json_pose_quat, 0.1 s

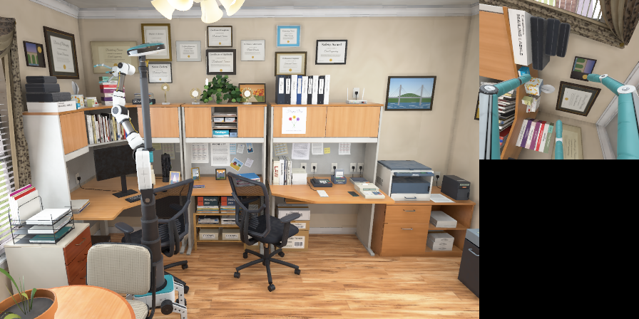R 330 -699 1228, 82 -56 -10, -11 -34 94, 134, tips 0 -74 200, 64 37 199, -64 37 199. Base. Camera -105 2251 1145, -25 -94 -24, -97 25 0
{"arm": {"position": [0.330, -0.699, 1.228], "rotation": [0.529, 0.706, 0.229, 0.412], "gripper": 0.134, "thumb": [0.000, -0.074, 0.200], "index": [0.064, 0.037, 0.199], "middle": [-0.064, 0.037, 0.199]}, "base": [0.000, 0.000, 0.000]}

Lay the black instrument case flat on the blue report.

{"arm": {"position": [0.336, -0.703, 1.226], "rotation": [0.528, 0.707, 0.229, 0.411], "index": [0.064, 0.037, 0.200], "middle": [-0.064, 0.037, 0.200]}, "base": [0.047, -0.017, 0.067]}
